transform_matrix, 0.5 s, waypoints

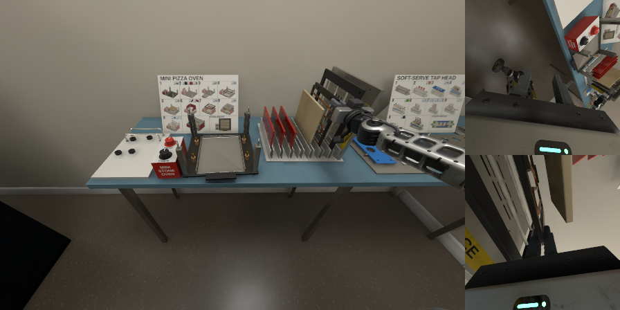R 639 -482 1100, 99 -14 0, 14 99 0, 7. L 323 415 1135, 31 -40 -86, 48 -72 50, 43. Base. Head -8 42. Camera 123 -12 1346, 74 -10 -67, -14 -99 0
right matrix: -0.003 0.137 0.991 0.639 -0.004 0.991 -0.137 -0.482 -1.000 -0.004 -0.003 1.100; gripper: 0.007
left matrix: 0.823 0.477 0.307 0.323 0.567 -0.720 -0.401 0.415 0.030 0.504 -0.863 1.135; gripper: 0.043
base: 0.000 0.000 0.000
head: -0.140 0.733

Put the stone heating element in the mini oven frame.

right matrix: -0.054 0.137 0.989 0.639 0.007 0.991 -0.137 -0.482 -0.999 -0.001 -0.055 1.108; gripper: 0.000
left matrix: 0.828 0.472 0.302 0.323 0.560 -0.727 -0.399 0.415 0.031 0.499 -0.866 1.134
base: 0.001 0.000 0.000
head: -0.138 0.730
